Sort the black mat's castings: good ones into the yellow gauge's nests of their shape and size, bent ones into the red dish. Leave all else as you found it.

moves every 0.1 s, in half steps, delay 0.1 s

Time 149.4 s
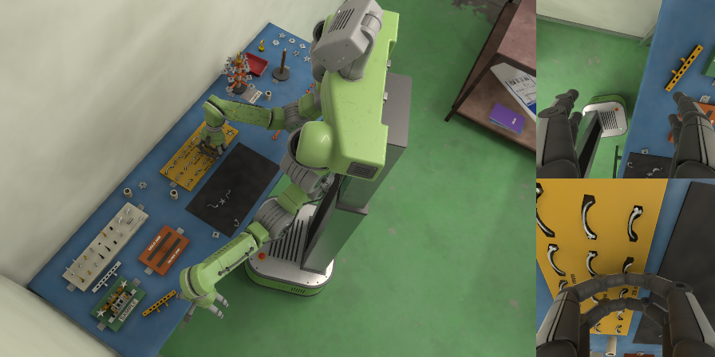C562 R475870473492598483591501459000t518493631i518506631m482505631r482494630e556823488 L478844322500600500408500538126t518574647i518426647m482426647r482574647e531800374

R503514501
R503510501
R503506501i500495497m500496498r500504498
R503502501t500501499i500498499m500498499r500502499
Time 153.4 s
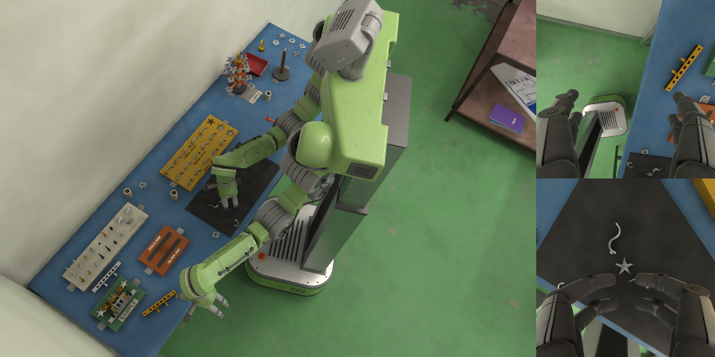C562 R495870425506600502476500597023t518481631i518520631m482519630r482481631e550815472 L478844322500600500408500538126t518574647i518426647m482426647r482574647e531800375

hold
R501508502
R499518503
R501524502
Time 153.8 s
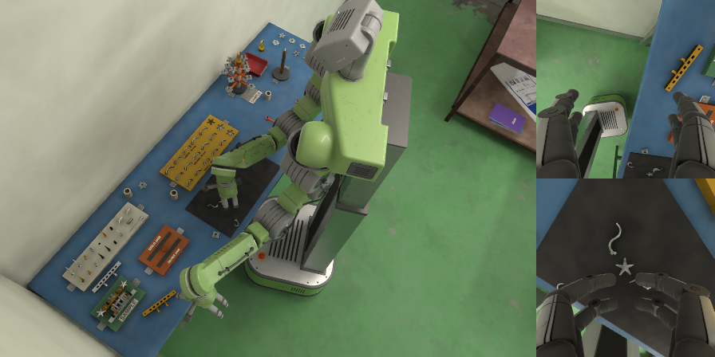C562 R494872425506600502476500597023t518481631i518520631m482519630r482481631e550815472 L478844322500600500408500538126t518574647i518426647m482426647r482574647e531800375

R501522502
R503518501
R503510501
R503504501
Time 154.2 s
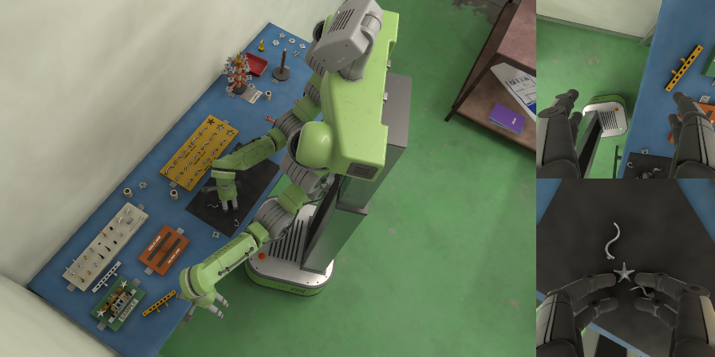C562 R494876425506600502476500597023t518481631i518520631m482519630r482481631e550816472 L477844322500600500408500538126t518574647i518426647m482426647r482574647e531800375

R501502502
R501500502
Rt500504500i500497500m500497500r500503499
Rt500506500i500495500m500495500r500506499
hold
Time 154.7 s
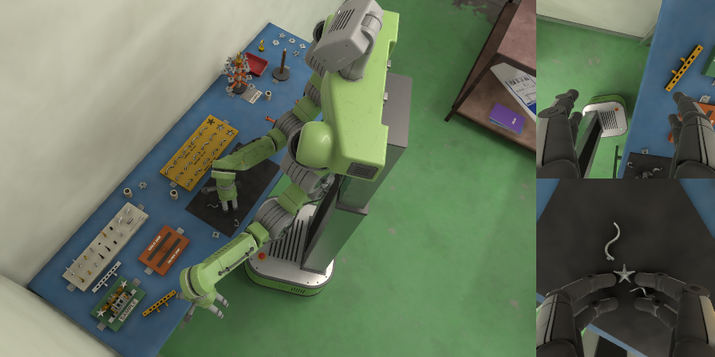C562 R494876425506600502476500597019t518483631i518518630m482518630r482483631e550817472 L478844322500600500408500538126t518574647i518426647m482426647r482574647e531800375

Rt500503500i500495500m500495500r500505500
Rt500502500i500495500m500495500r500505500
Rt500503500i500495500m500495500r500505500
Rt500503500i500495500m500495500r500505500
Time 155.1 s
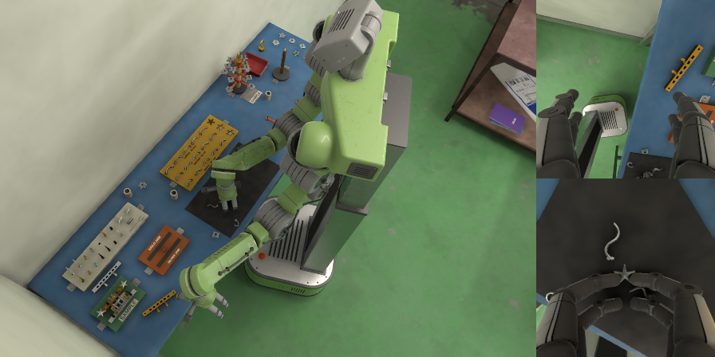C562 R494876425506600502476500597009t518487631i518512630m482512631r482489630e550817473 L478844322500600500408500538126t518574647i518426647m482426647r482574647e531800375

Rt500499500i500501500m500495500r500505500
Ri500501500m500495500r500505500
Rt500501499i500497499m500499499r500501499
Rt500505498i500492497m500495496r500505496
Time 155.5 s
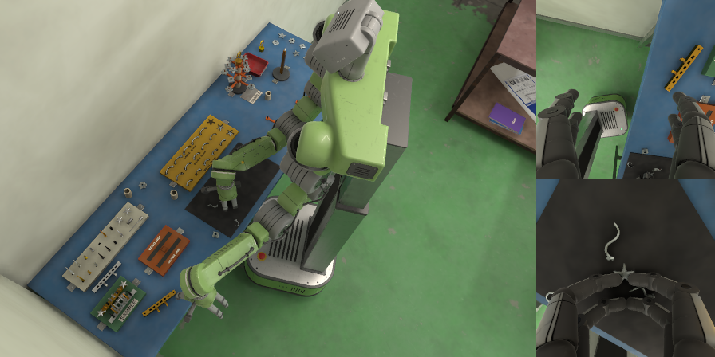C562 R494876425506600502476500597007t518488630i518511630m482507631r482494631e550817473 L477844322500600500408500538126t518574647i518426647m482426647r482574647e531800375

Rt500506498m500494496r500506496
Rt500504498i500494497m500496498r500504498
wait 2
R503492501
R502484504500502500500
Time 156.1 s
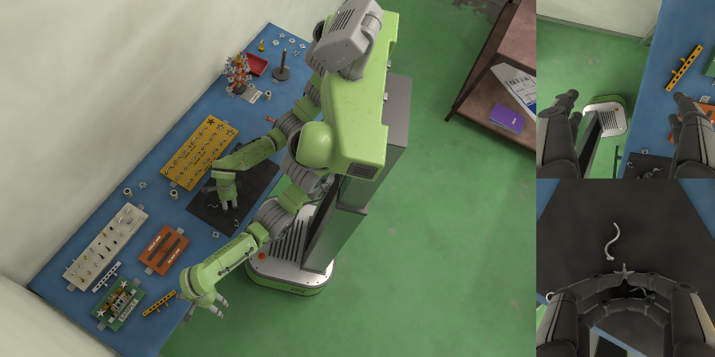C562 R494876425506600502476500597005t518489631i518510631m482507630r482494630e550817473 L477844322500600500408500538126t518574647i518426647m482426647r482574647e531800375

R500472513500506500500
R497464526500510500500
R493462550500518500500
R489466574500526500500
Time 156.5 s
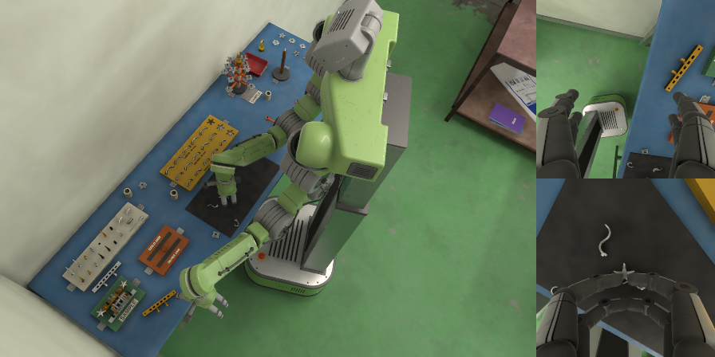C562 R493870430506600501483500599005t518489631i518510631m482507630r482494630e552815475 L477844322500600500408500538126t518574647i518426647m482426647r482574647e531800375

R483478595500534500500
R482490606500538500500
R480498612502542499500e515510531
R479500612502542499500
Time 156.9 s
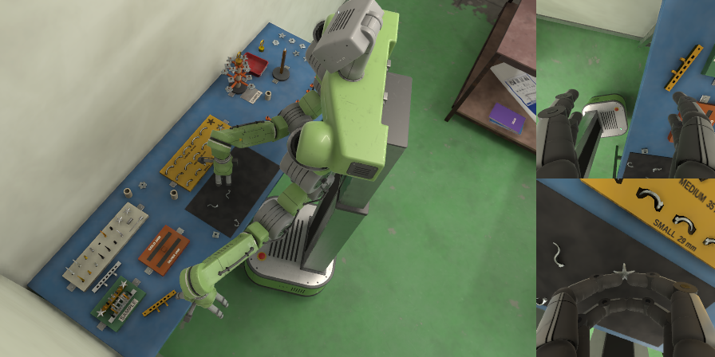C562 R490867448506600499506501600005t518489631i518510631m482507630r482494630e555815480 L478844322500600500408500538126t518574647i518426647m482426647r482574647e531800375

R479500612503542501500
R479498612503542501500
R479500612502542499500
R477500613500542500500
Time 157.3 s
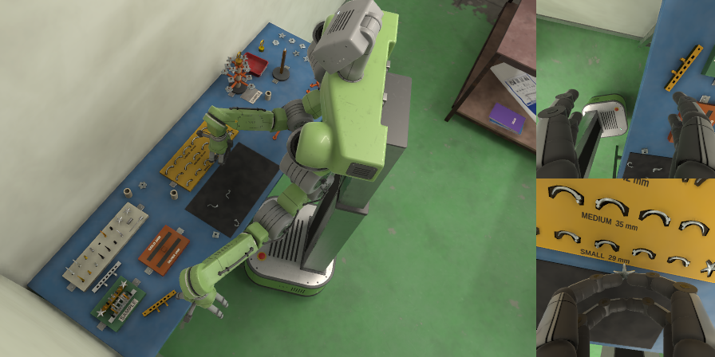C562 R485867473506600497538501592005t518489631i518510631m482507630r482494630e556817486 L478844322500600500408500538126t518574647i518426647m482426647r482574647e531800374

R475502614501540502500
R475506614503540501500
R477508609502540499500
R479510599502536499500
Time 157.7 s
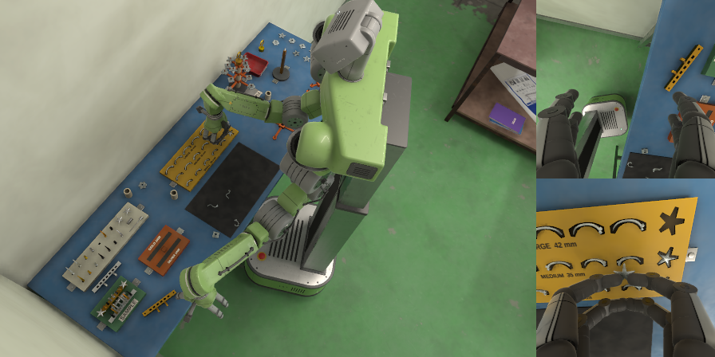C562 R480868496505600495563501578005t518489631i518510631m482507630r482494630e552817490 L478844322500600500408500538126t518574647i518426647m482426647r482574647e531800374

R484512583503530501500
R488512563503524501500
R491510542503516501500
R494504525501508502500
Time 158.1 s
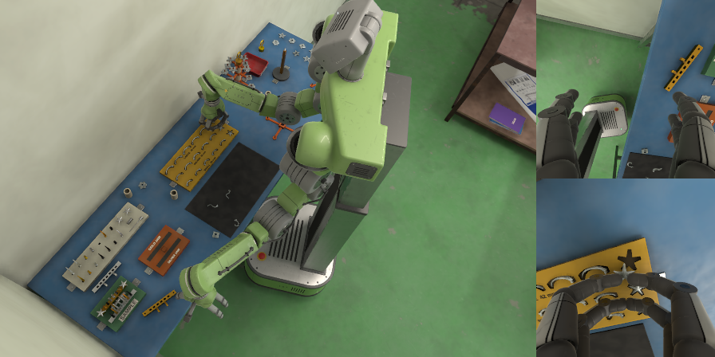C562 R476870509504600495576500565005t518489631i518510631m482507630r482494630e548817494 L478844322500600500408500538126t518574647i518426647m482426647r482574647e531800374

R501504511
hold
hold
hold
R500504500500502500500
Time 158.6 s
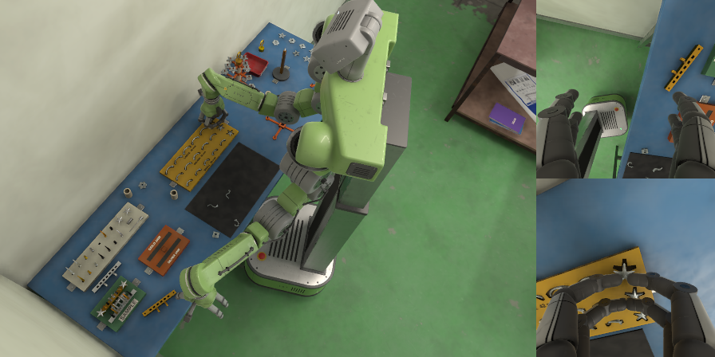C562 R476871511503600495576501564005t518489631i518510631m482507630r482494630e548817494 L478844322500600500408500538126t518574647i518426647m482426647r482574647e531800374

R500508500
R502512499
R503512501
R503510501
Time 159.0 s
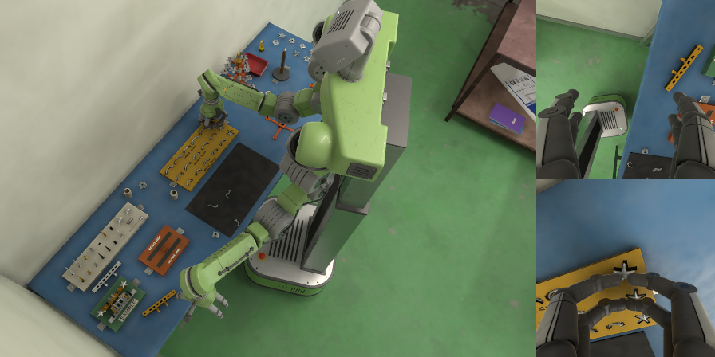C562 R476873511504600495577500564005t518489631i518510631m482507630r482494630e548818494 L477844322500600500408500538126t518574647i518426647m482426647r482574647e531800374

R503506501
hold
hold
hold
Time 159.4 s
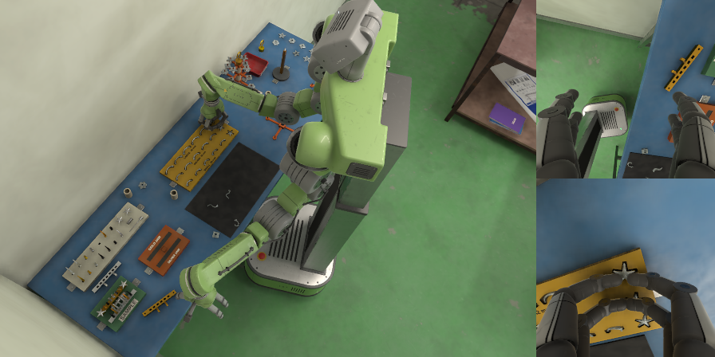C562 R476874511504600495577500564005t518489631i518510631m482507630r482494630e548818494 L478844322500600500408500538126t518574647i518426647m482426647r482574647e531800374

Rt500502499i500497498m500498499r500502499
Rt500499500i500499500m500499500r500501500
Ri500501500m500501500r500499500
Rt500498500i500502500m500502500r500498500
Rt500498500i500503500m500503500r500497500
Rt500496500i500505500m500506500r500494500
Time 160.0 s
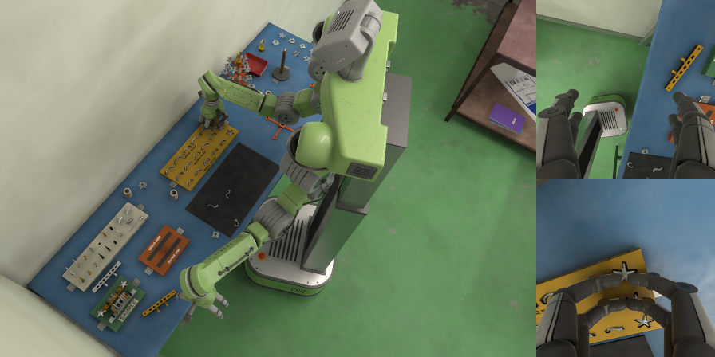C562 R476874511504600495577500564008t518487631i518511631m482508630r482493630e548818494 L478844322500600500408500538126t518574647i518426647m482426647r482574647e531800374

Rt500495500i500506500m500508500r500491500
Rt500497500i500504500
hold
hold
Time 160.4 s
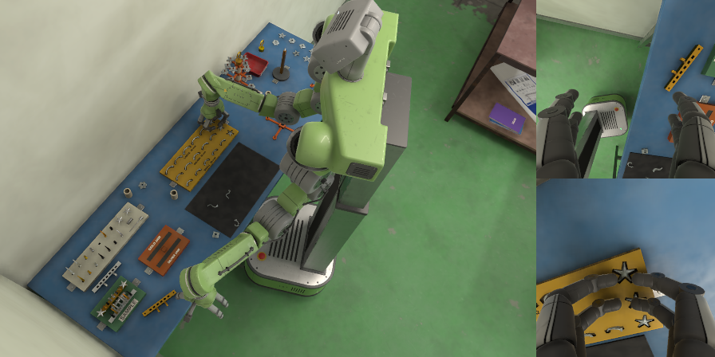C562 R476874511504600495577500564017t518483631i518516631m482515630r482485630e548818494 L478844322500600500408500538126t518574647i518426647m482426647r482574647e531800374

hold
hold
R503494501t500503500i500498499m500499500r500501500
R502490499500502500500t500505498i500495497m500495498r500504498
R501482488500508500500t500502500i500499500m500499500r500501500
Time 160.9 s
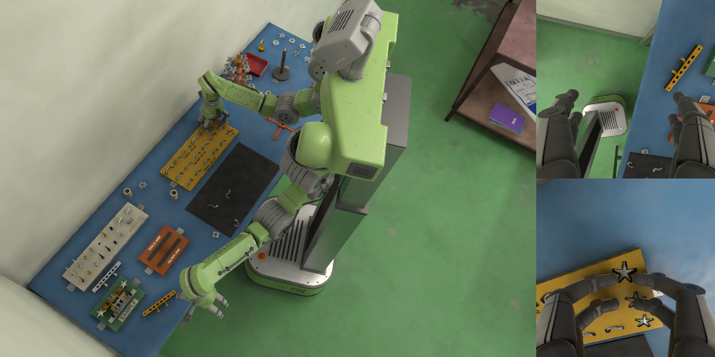C562 R476873511504600495577500563014t518485630i518515630m482515630r482485630e548818494 L478844322500600500408500538126t518574647i518426647m482426647r482574647e531800374

R501476475499520498500t500502499i500497499m500497499r500503499
R502474453496538497500t500499501i500501501m500501501r500499501
R502478430494558496500i500501501
R500488409489574496500r500499501
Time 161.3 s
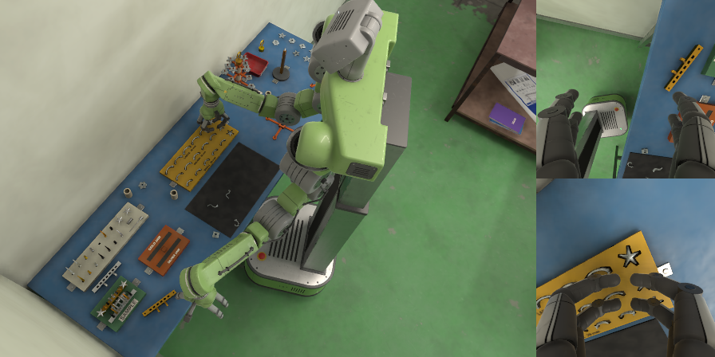C562 R476868501503600492591500542012t518486630i518514630m482514630r482485630e549818492 L478844322500600500408500538126t518574647i518426647m482426647r482574647e531800374

R499496401488584497500
R501502404488584499500
R500506413489576501500
R501510428491564500500
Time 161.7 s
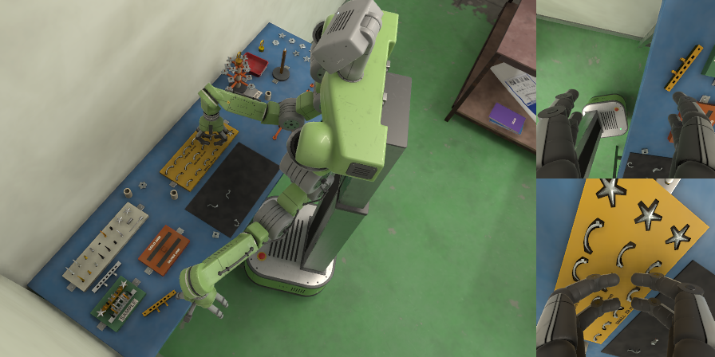C562 R476869481498599485599500486013t518485631i518515631m482515630r482485630e553822489 L477844322500600500408500538126t518574647i518426647m482426647r482574647e531800374

R501508446492550502500
R501506466495534503500
R502506481496520502500
R501502493498510501500
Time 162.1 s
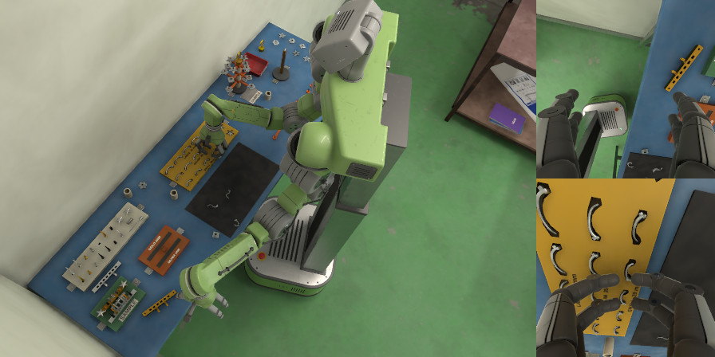C562 R475870473492598483592500461013t518485631i518515631m482515630r482485630e556824488 L478844322500600500408500538126t518574647i518426647m482426647r482574647e531800374

hold
hold
hold
R503504501
R503508501
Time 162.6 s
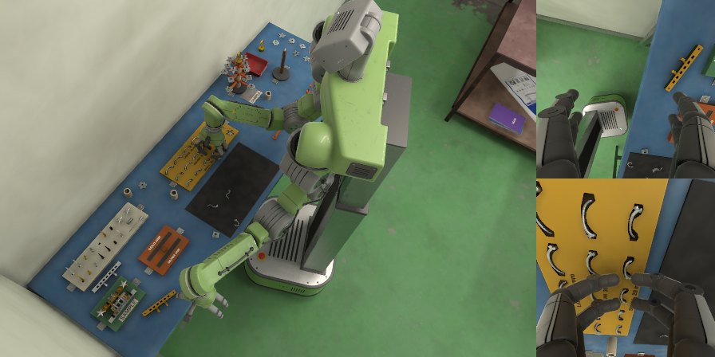C562 R475871473492598483591500459013t518485631i518515631m482515630r482485630e556824488 L478844322500600500408500538126t518574647i518426647m482426647r482574647e531800374

R503512501
R501512502
R503508501
R503504501
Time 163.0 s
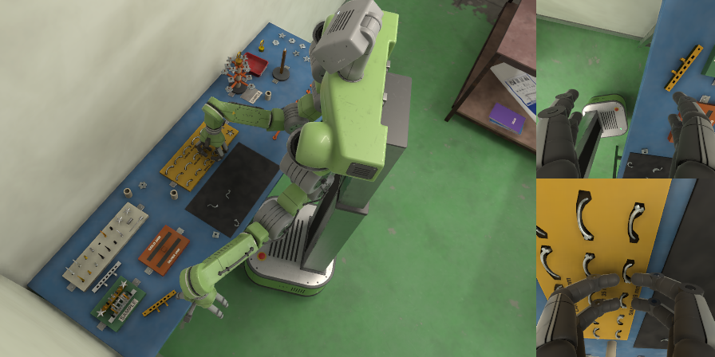C562 R475873473492598483591500459013t518485631i518515631m482515630r482485630e556825488 L478844322500600500408500538126t518574647i518426647m482426647r482574647e531800374

R503502501
hold
hold
Rt500503500i500497500m500498500r500502500
Rt500505500i500495500m500495500r500505500
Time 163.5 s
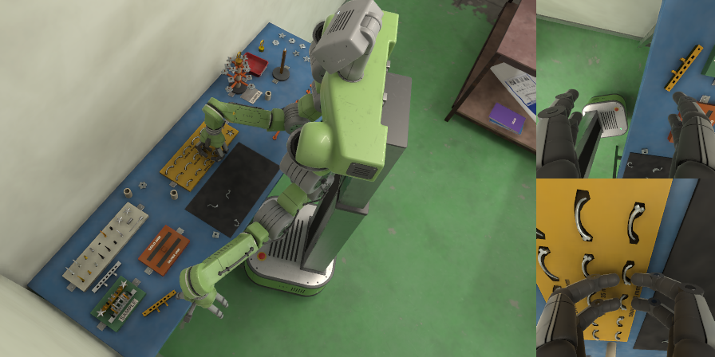C562 R475873473492598483591500459012t518486631i518514631m482515630r482485630e556825488 L478844322500600500408500538126t518574647i518426647m482426647r482574647e531800374

Rt500505500i500495500
Rt500504500i500495500m500495500r500505500
Rt500503500i500495500m500495500r500505500
Rt500503500i500495500m500495500r500505500
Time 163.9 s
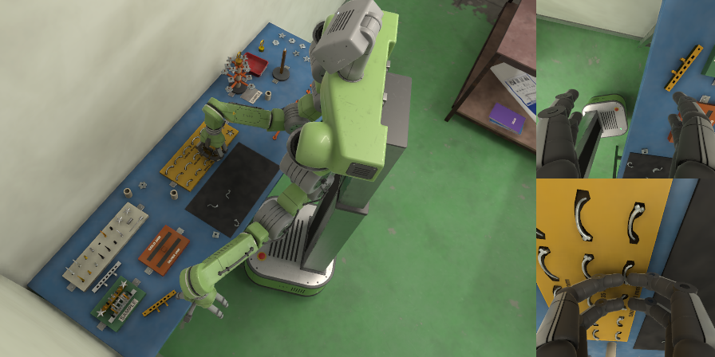C562 R475873473492598483591500459001t518491631i518509631m482509630r482490630e556825488 L478844322500600500408500538126t518574647i518426647m482426647r482574647e531800374

Rt500504500i500496500m500495500r500505500
R502498504t500501499i500497499m500498499r500502499
Rt500503497i500494496m500496497r500505497
Rt500504496i500491494m500493495r500507495
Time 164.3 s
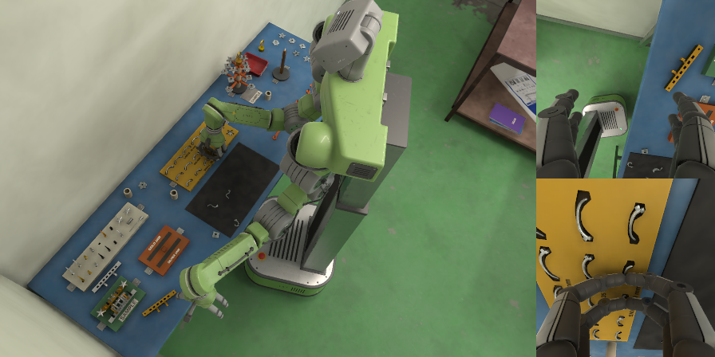C562 R475873473492598483591500459000t518493631i518507631m482506631r482494631e556825488 L478844322500600500408500538126t518574647i518426647m482426647r482574647e531800374

Rt500504497i500493495m500494496r500506496
R503500501t500501500i500498499m500498500r500501500
Rt500499501i500501501m500501501r500499501
Ri500502501m500502501r500498501
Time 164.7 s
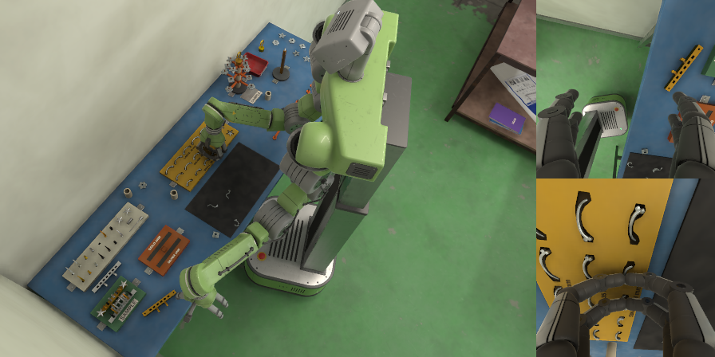C562 R475873473492598483591500459000t518492631i518506631m482506631r482493631e556825488 L478844322500600500408500538126t518574647i518426647m482426647r482574647e531800374

Rt500497500i500503500m500503500r500498500
Rt500496500i500505500m500504500r500496500
Rt500494500i500508500m500506500r500493500
Rm500506500
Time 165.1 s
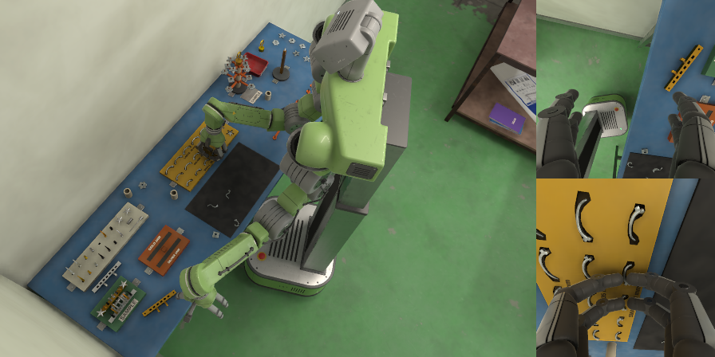C562 R475873473492598483591500459007t518488631i518511631m482511631r482489631e556825488 L478844322500600500408500538126t518574647i518426647m482426647r482574647e531800374

Rt500497500i500504500
hold
hold
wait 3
R501494502e498494501 L503494501e500494500
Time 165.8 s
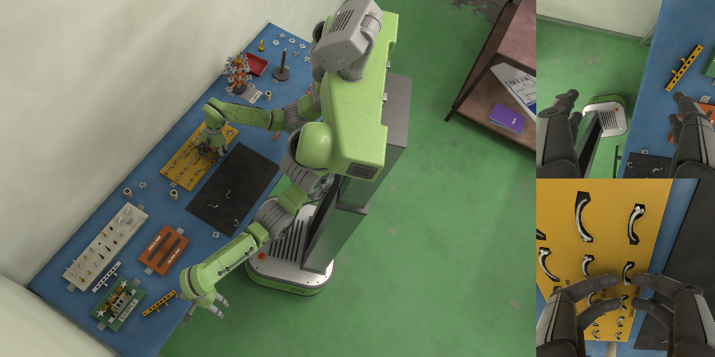C562 R475873473492598483591500459013t518485631i518515631m482515631r482485631e556825488 L478844322500600500408500538126t518574647i518426647m482426647r482574647e531800374

R501482502e498482501 L503482501e500482500
R501466502e498470501 L503466501e500468500
R503452501e498462501 L503450501e499458498
R504454503e498460501 L503452501e499456498
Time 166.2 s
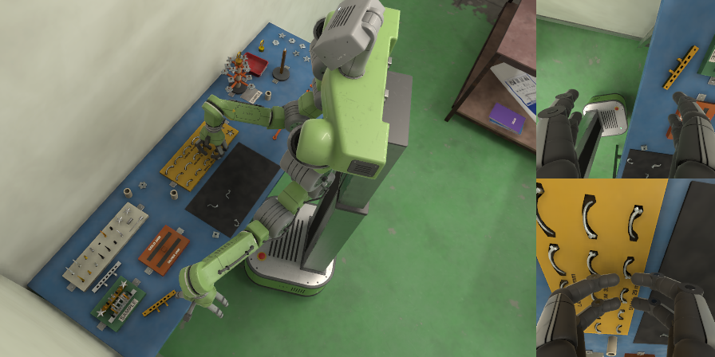C562 R475867473492598483591500459014t518485631i518515631m482515631r482485631e556820488 L478838322500600500408500538126t518574647i518426647m482426647r482574647e531794374

R503456501e498460501 L501454502e500458500
R503460501e498460501 L502460504e500460500
R501458502e498460501 L501458502e500460500
R503462501e498460501 L503462501e500462500
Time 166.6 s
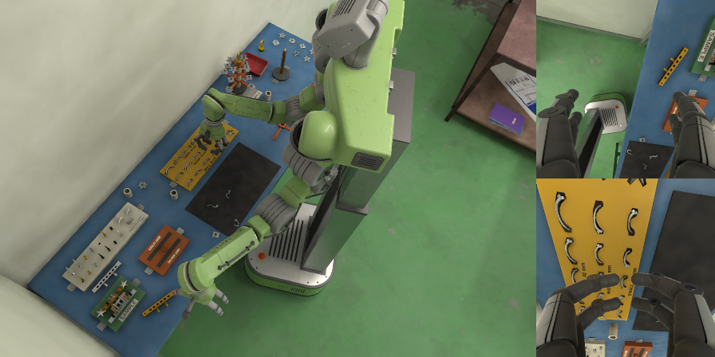C562 R475860473492598483591500459014t518485631i518515631m482515631r482485631e556813488 L477830322500600500408500538126t518574647i518426647m482426647r482574647e531788374

R503462501e500460500 L503460501e500462500
R503470501e500462500 L503468501e500466500
R503482501e500472500 L503480501e500478500
hold
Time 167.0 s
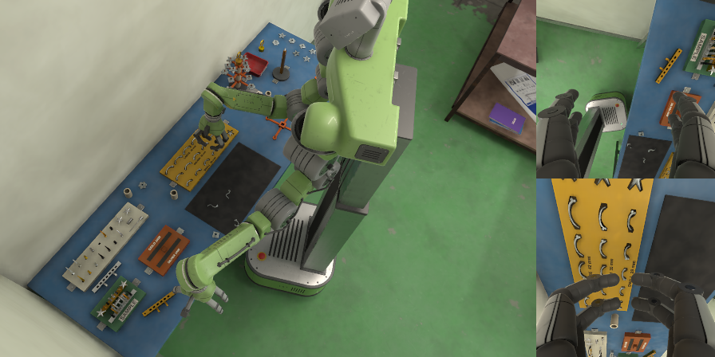C562 R475853473492598483591500459014t518485631i518515631m482515631r482485631e556804488 L477823322500600500408500539126t518574647i518426647m482426647r482574647e531779374

hold
hold
hold
R503500492500506500500
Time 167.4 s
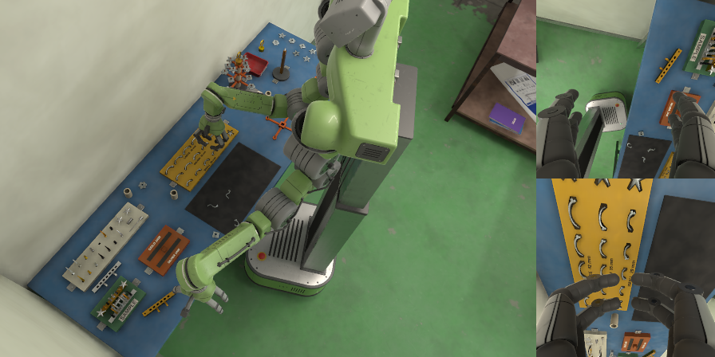C562 R475853473492598483591500459014t518485631i518515631m482515631r482485631e556804488 L477823322500600500408500538126t518574647i518426647m482426647r482574647e531779374

R503504479500514500500
R502510454500528500500
R501516433498540501500
R501520415498550501500
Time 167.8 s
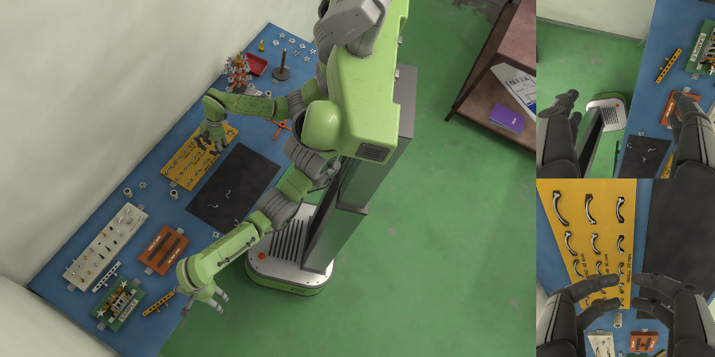C562 R475855464489598485582500443014t518485631i518515631m482515631r482485631e557805486 L478823322500600500408500538126t518574647i518426647m482426647r482574647e531779374

R501522406500558500500
R504526403500562500500
R506528402498562501500
R506528402498562501500
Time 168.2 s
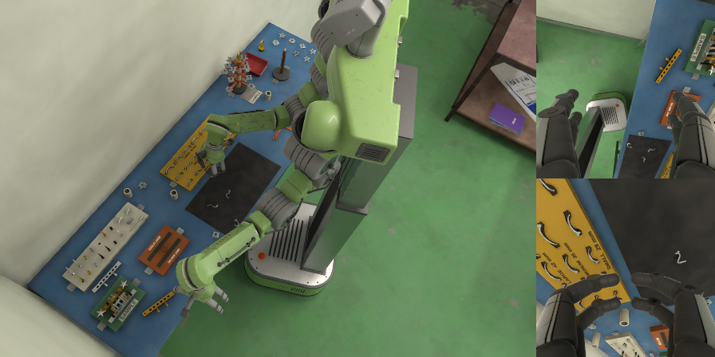C562 R475861444484598491552501415014t518485631i518515631m482515631r482485631e556806482 L477823322500600500408500538126t518574647i518426647m482426647r482574647e531779374

R507528403498562501500
R507526408498558501500
R508524416498554501500
R506520430498546501500
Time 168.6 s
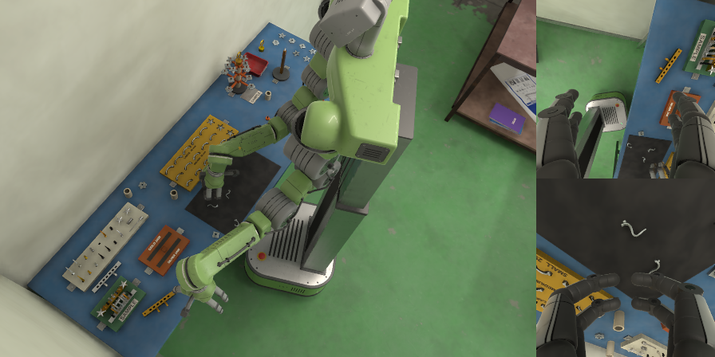C562 R476866425481598498514501401014t518485631i518515631m482515631r482485631e550804473 L477823322500600500408500538126t518574647i518426647m482426647r482574647e531779375

R506514448498536501500
R504508467497522499500
R505504482497514499500
R504500494
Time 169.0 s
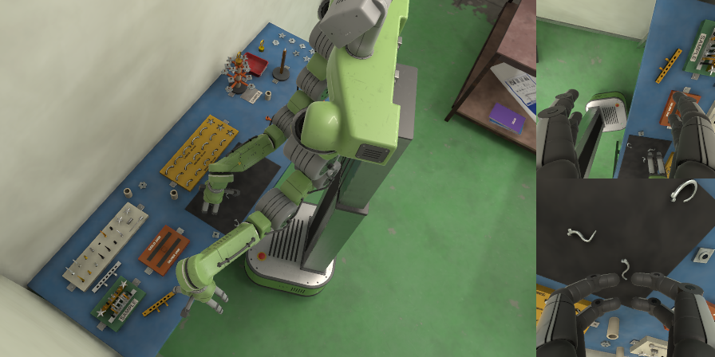C562 R477869417481598501495500400014t518485631i518515631m482515631r482485631e546802468 L477823322500600500408500538126t518574647i518426647m482426647r482574647e531779375

hold
hold
R502508499
R499518498
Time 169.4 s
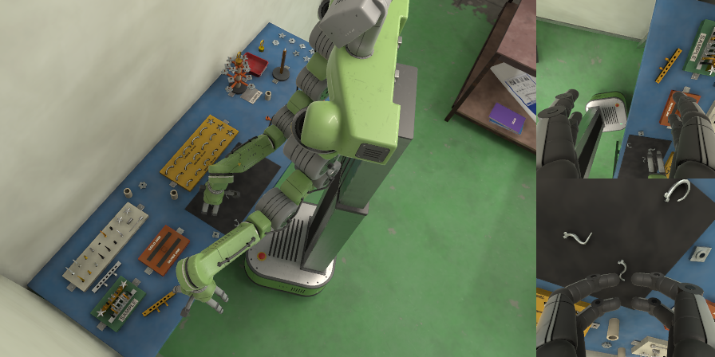C562 R477869417481598501494500400014t518485631i518515631m482515631r482485631e546802467 L477823322500600500408500538126t518574647i518426647m482426647r482574647e531779375

R500524500
R501524502
R504520503
R503512501t500504500i500497500m500497500r500503500
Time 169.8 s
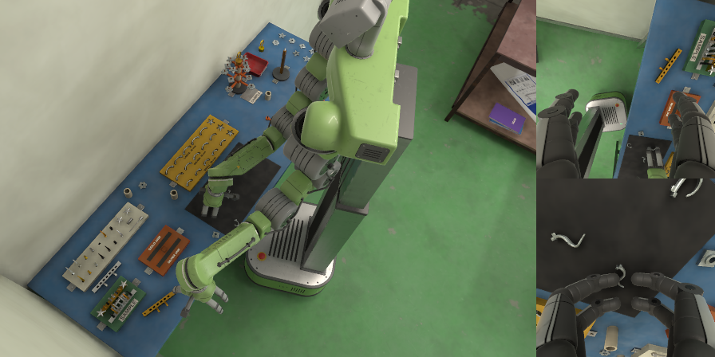C562 R477875417482598501494500400014t518485631i518515631m482515631r482485631e546802467 L477823322500600500408500538126t518574647i518426647m482426647r482574647e531779375

Rt500507500i500494500m500495500r500506500
Rm500495500
Rt500504499i500494499m500494499r500506499
Rt500503499i500494499m500494499r500506499
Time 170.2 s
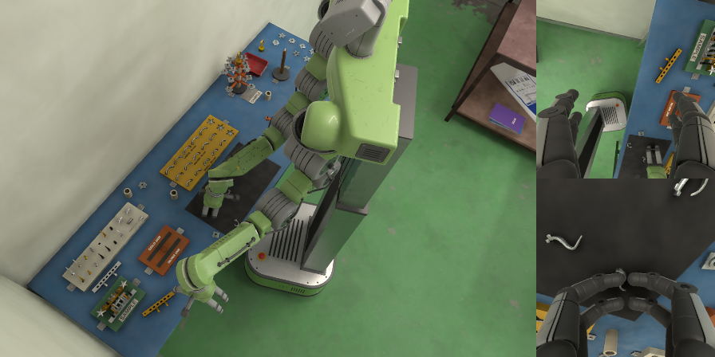C562 R477875417481598501494500400001t518492631i518509631m482510631r482491631e546802467 L477823322500600500408500538126t518574647i518426647m482426647r482574647e531779375

Rt500503500m500495500
Rt500500499i500498499m500499499r500501499
Rt500503497i500494495m500495496r500505496
Rt500505495i500489492m500491493r500510493
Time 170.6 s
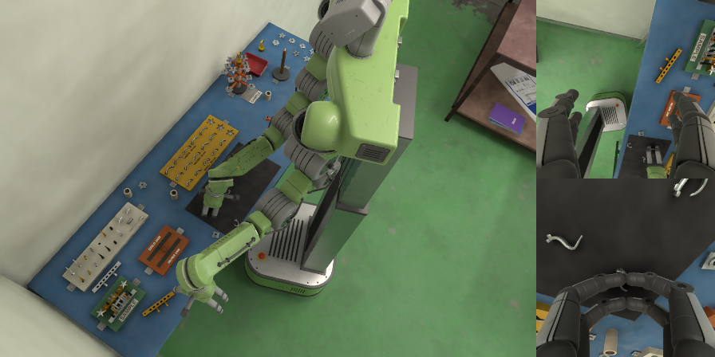C562 R477875417481598501494500400000t518493631i518507631m482507631r482493631e546802467 L477823322500600500408500538126t518574647i518426647m482426647r482574647e531779375

R503490505t500507495i500488492m500489493r500511493
R503480510r500511494
R500464529499496498500t500507496
R502452550500494496500
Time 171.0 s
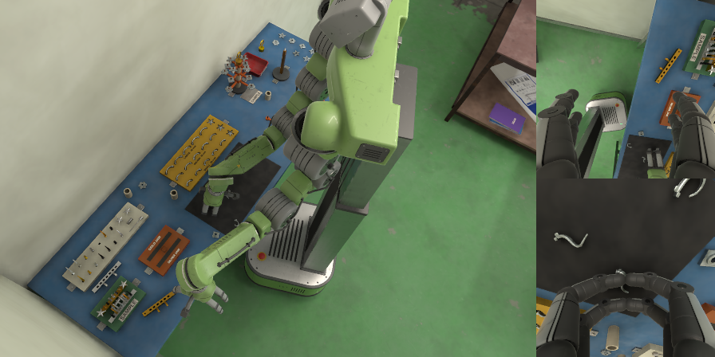C562 R477871419482598501495500400000t518493630i518507630m482506629r482495630e547803469 L477823322500600500408500538126t518574647i518426647m482426647r482574647e531779375

R500442573501494493500i500487492r500511493
R500442591500492491500
R498444601499490489500
R500446606501490488500
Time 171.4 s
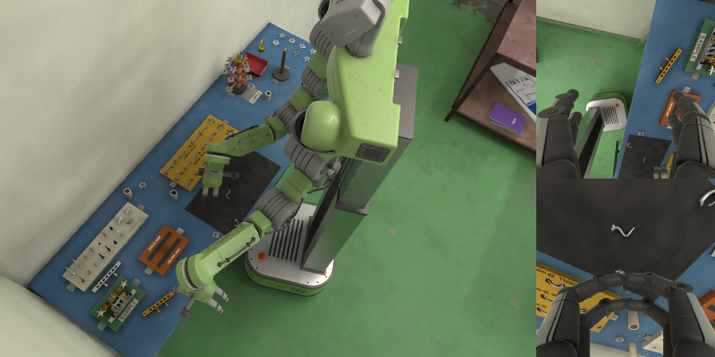C562 R476860436487599499501499400000t518493630i518507631m482506629r482495630e550804476 L477823322500600500408500538126t518574647i518426647m482426647r482574647e531779375

R500448606503490488500
R500450606504490489500
R499450609502490490500
R500452611502490490500
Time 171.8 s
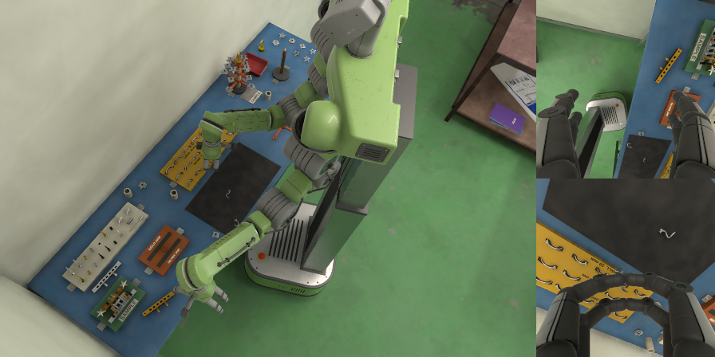C562 R476851455494600499507499400000t518493630i518507631m482506629r482495630e551803481 L477823322500600500408500538126t518574647i518426647m482426647r482574647e531779374

R503452612502490490500
R502450610505490491500
R504450609503490492500
R505450611503488492500
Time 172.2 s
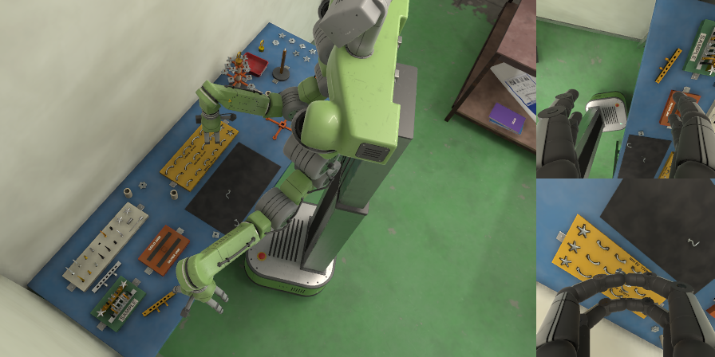C562 R477839480500600499515499401000t518493630i518507631m482506629r482495630e550798487 L477823322500600500408500538126t518574647i518426647m482426647r482574647e531779374

R507452612504488494500
R509450611503488496500
R514450611502488499500
R515450610501488502500
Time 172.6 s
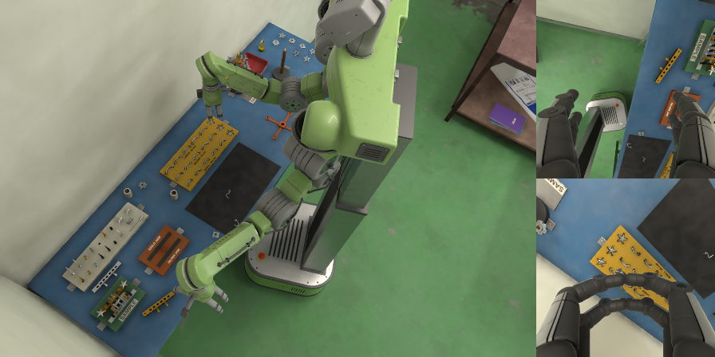C562 R478829502503600499524499403000t518493630i518507631m482506629r482495630e549791492 L477823322500600500408500538126t518574647i518426647m482426647r482574647e531779374

R518452611502488504500
R520452610500486504500
R524454610499486507500
R526456610500486509500
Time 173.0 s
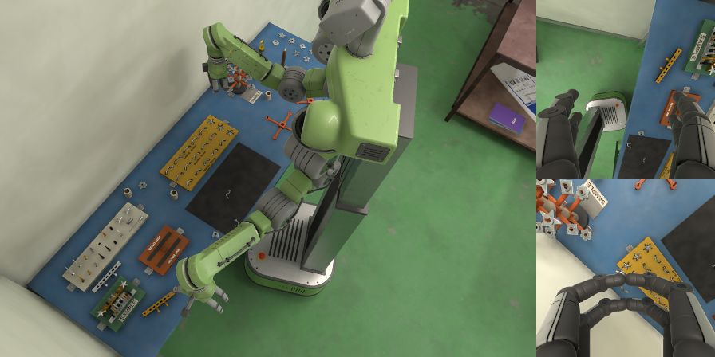C562 R482819524499600498533499406000t518493630i518507631m482506629r482495630e549784497 L477823322500600500408500538126t518574647i518426647m482426647r482574647e531779374

R529460606498486510500
R530462603496486511500
R533468597496486511500
R534472593497486512500
